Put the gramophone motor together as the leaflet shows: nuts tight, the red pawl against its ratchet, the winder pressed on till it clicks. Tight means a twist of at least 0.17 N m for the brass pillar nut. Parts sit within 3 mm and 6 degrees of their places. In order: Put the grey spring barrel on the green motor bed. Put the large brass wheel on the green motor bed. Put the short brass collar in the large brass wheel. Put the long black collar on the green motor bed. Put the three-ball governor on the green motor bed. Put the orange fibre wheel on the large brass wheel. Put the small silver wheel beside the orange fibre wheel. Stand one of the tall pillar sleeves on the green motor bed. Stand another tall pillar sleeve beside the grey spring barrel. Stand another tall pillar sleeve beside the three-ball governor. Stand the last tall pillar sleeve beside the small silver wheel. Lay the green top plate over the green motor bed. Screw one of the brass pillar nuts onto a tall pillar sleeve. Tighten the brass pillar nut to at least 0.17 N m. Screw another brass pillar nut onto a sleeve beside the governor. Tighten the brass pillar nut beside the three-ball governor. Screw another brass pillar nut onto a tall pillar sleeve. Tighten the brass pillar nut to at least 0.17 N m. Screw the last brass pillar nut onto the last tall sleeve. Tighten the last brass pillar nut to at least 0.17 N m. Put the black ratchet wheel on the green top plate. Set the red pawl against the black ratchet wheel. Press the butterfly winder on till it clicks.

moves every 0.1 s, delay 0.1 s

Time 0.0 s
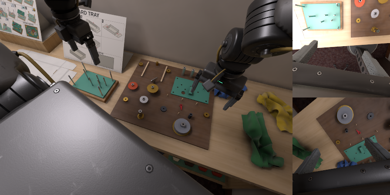C557 R556605317500600500421500561110e578495270 L447585350500600500579500439110e392497327 E537557

hold
B500500502
B500500506
B500500511
B500500517
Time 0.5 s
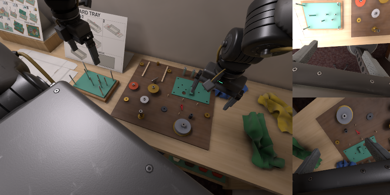C557 R556605317500600500421500561110e577495270 L447585350500600500579500439110e392497327 E537557

B500500523
L499500500 B500500528
R499500500 B500500534
L499500499 B500500539
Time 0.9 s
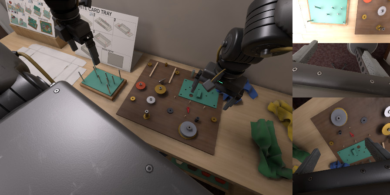C557 R556605317500600500421500561110e577495270 L447585350500600500579500439110e392497327 E537557

B500500544
B500500548
B500500552
B500500557
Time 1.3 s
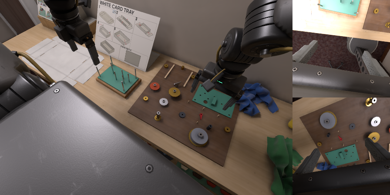C557 R556605317500600500421500561110e577495270 L447585350500600500579500439110e392497327 E537557

B500500561
B500500565
R499499500 B500500569
B500500572
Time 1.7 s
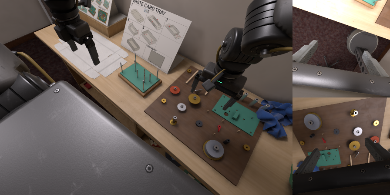C557 R556605317500600500421500561110e577495270 L447585350500600500579500439110e391497327 E537557

L499499499 B500500575
B500500578
B500500579
B500500581
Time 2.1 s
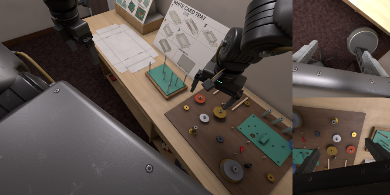C557 R555605317500600500421500561110e577495270 L447585350500600500579500439110e391497327 E537557

B500500582
B500500584
B500500586
B500500586
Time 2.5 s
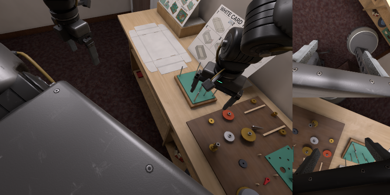C557 R555605317500600500421500561110e577495270 L446585350500600500579500439110e391497327 E537557

B500500585
R500500500 B500500585
L500500499 B500500584
B500500582
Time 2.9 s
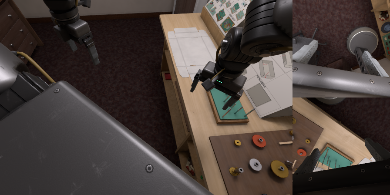C557 R555605317500600500421500561110e577495270 L446585350500600500579500439110e391497327 E537557

B500500582
B500500579
B500500578
B500500575
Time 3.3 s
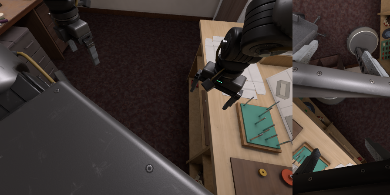C557 R555605317500600500421500561110e577495270 L446585350500600500579500439110e391497327 E537557

B500500571
R501500499 L501499500 B500500569
B500500565
B500500561
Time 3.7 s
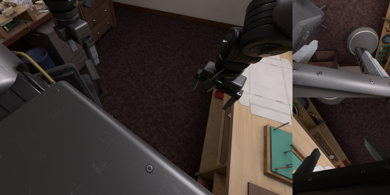C557 R556605317500600500421500561110e577495270 L446585350500600500579500439110e391497327 E537557

B500500556
B500500553
B500500547
L501500500 B500500543
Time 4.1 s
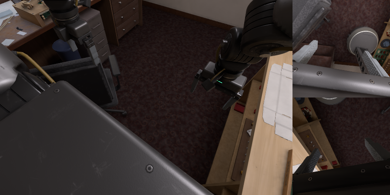C557 R556605317500600500421500561110e577495270 L447585350500600500579500439110e392497327 E537557

R501500499 B500500538
B500500533
B500500527
B500500522
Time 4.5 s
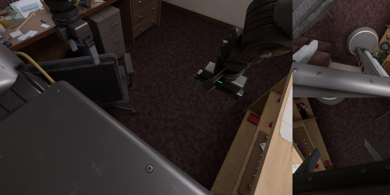C557 R556605317500600500421500561110e578495270 L447585350500600500579500439110e392497327 E537557

B500500516
R501500499 L502500500 B500500511
B500500505
B504500502
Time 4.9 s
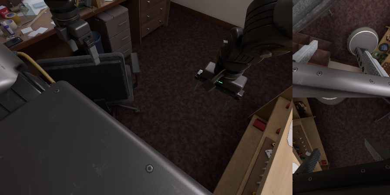C557 R556605317500600500421500561110e578495270 L447585350500600500579500439110e392497327 E537557

R501500500 B514500500
B526500500
B538500500
B548500500
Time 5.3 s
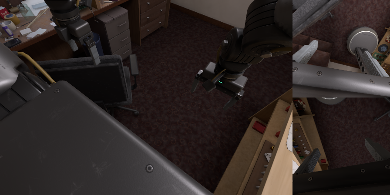C557 R556604317500600500421500561110e578495271 L447585351500600501579500439110e393497329 E537557

L503501503 B555500500
B561500501
B563500501
B563500501
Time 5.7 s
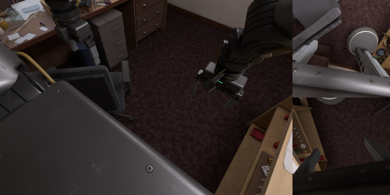C557 R556605317500600500421500561110e578495270 L447585350500600500579500439110e392497328 E537557

B560500501
B555500501
B547500501
B537500501
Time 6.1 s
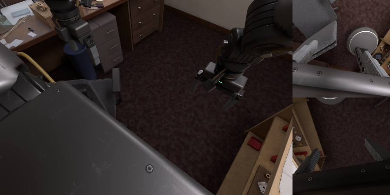C557 R556605316500600500421500561110e577495269 L447585350500600500579500439110e391496326 E537557

B525500500
B512500500
B503500497
B500500491
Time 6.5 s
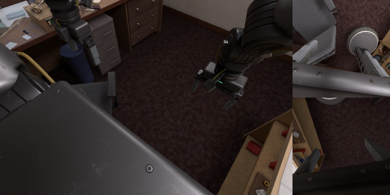C557 R556605316500600500421500561110e577495269 L447585350500600500579500439110e392496327 E537557

B500500482
B500500472
R503501501 B500500464
L503500501 B500500455
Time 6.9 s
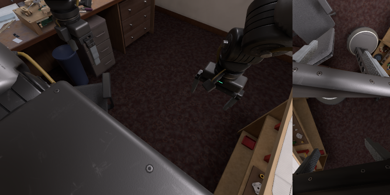C557 R556605316500600500421500561110e578495270 L447585350500600500579500439110e392497327 E537557

B499500448
B499500441
R501500499 B500500436
B500500431
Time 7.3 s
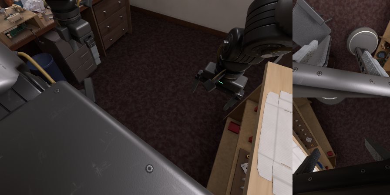C557 R556605317500600500421500561110e578495270 L447585350500600500579500439110e393496328 E537557

B500500426
R501500499 B500500423
L501499499 B500500421
B500500418
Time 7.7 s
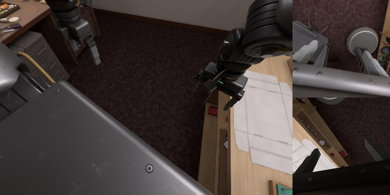C557 R556605316500600500421500561110e578495270 L447585350500600500579500439110e392496328 E537557

B500500420
B500500419
B500500421
B500500424
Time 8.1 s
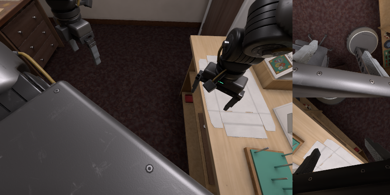C557 R556605316500600500421500561110e578495270 L447585350500600500579500439110e392496328 E537557

B500500429
B500500432
B500500438
B500500445
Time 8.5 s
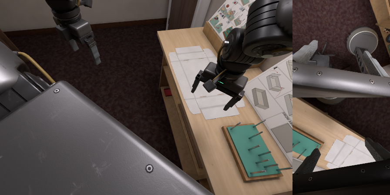C557 R556605316500600500421500561110e578495270 L447585350500600500579500439110e392496328 E537557

L499500499 B500500453
R499500500 B500500460
B500500467
B500500477
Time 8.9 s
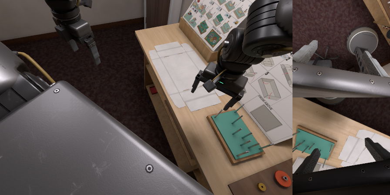C557 R556605316500600500421500561110e578495270 L447585350500600500579500439110e392496328 E537557

R499499500 L499500500 B500500486
L498500500 B500500494
hold
R499500500
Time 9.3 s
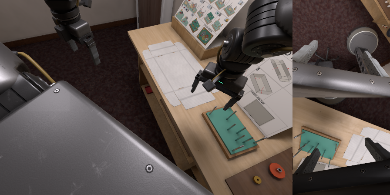C557 R556605316500600500421500561110e578495270 L447585350500600500579500439110e392497327 E537557

hold
hold
hold
E493500
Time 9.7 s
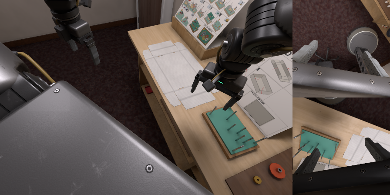C557 R556605317500600500421500561110e577495270 L447585350500600500579500439110e392497327 E537557

E473499
E444499
E411498
E383498
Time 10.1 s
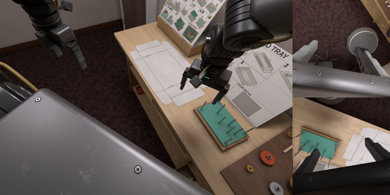C557 R538605326500600500410500544110e569495285 L424585337500600500590500456110e375497304 E526556

E363497
E351497
E351497
E363498
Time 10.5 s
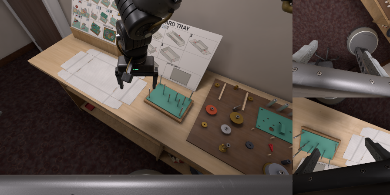C556 R476605330500600500401500484110e525495314 L377585274500600500599500516110e356497218 E490556

E385498
E415498
E449499
hold
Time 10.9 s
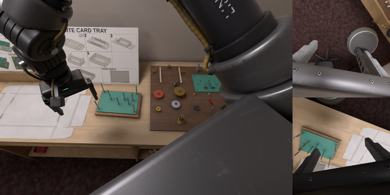C555 R438605312500600500417500445110e489495317 L371585219500600500583500555110e374497160 E466555

hold
hold
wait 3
E502499
E518493
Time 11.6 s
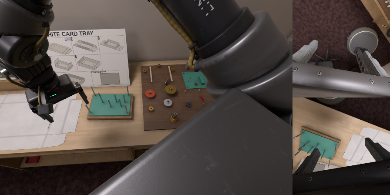C555 R435605310500600500418500442110e486495317 L371585216500600500582500558110e377497156 E464555

E544484
E567476
E571474
E552481
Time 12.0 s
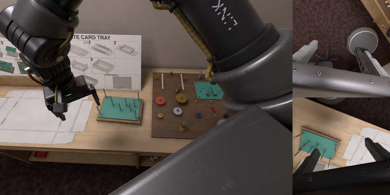C551 R451607320500600500409500459110e503496317 L370587239500600500591500541110e365498180 E475551

hold
hold
hold
hold
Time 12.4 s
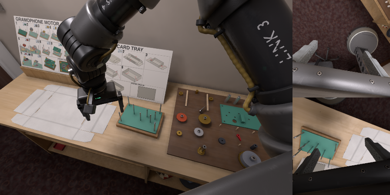C548 R464608325500600500404500472110e514497315 L373588256500600500596500528110e359499198 E483548

hold
hold
R509502500500503500460e508503509
R520505500499508500460e518506517
R534509503498514500460e529506523
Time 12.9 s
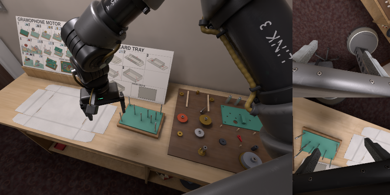C548 R468609325500600500403500477093e518499319 L373588256500600500596500528110e359500199 E483548

R546511507498518500460
R554513510498521500460e546509529
R556514514497522500464e554516533
R556514518497522500500e561525534
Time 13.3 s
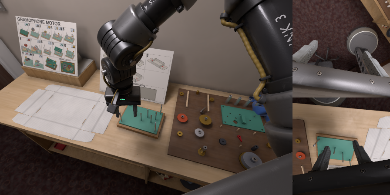C548 R488614328499600496400499505040e536502330 L373587256500600500596500528110e359500198 E483548

R555514520497522500500e566530531
R555514521497522500500e567532524
R555514522498522500500e566530517
R555514522498521500500e564527509
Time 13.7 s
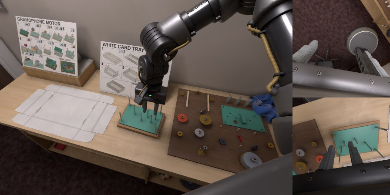C548 R510619337497600493406500535033e564515340 L373587256500600500596500528110e359499198 E483548

R555514521498521501500e565529503
R555514520498522501500e564527497
R556514518498522501500e564529492
R556514514498523501500e561526486
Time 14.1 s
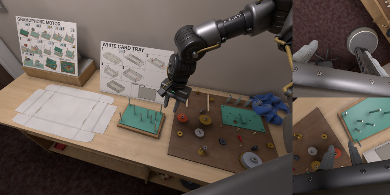C548 R533625345493599491422500562033e591526339 L373588256500600500596500528110e359500198 E483548

R556515510498523501500e559524481
R556515503499523501500e560526475
R557514498499523502500e559526469
R556514489499523502500
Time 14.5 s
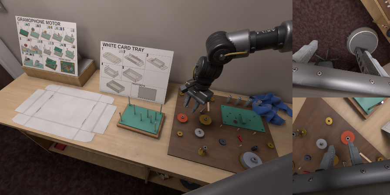C548 R556631346487599492446500584033e616537329 L373588256500600500596500528110e359499198 E483548

R554514483499522502500
R551514474499521502500e553525451
R549513467499520502500e551527444
R545511462500519502500
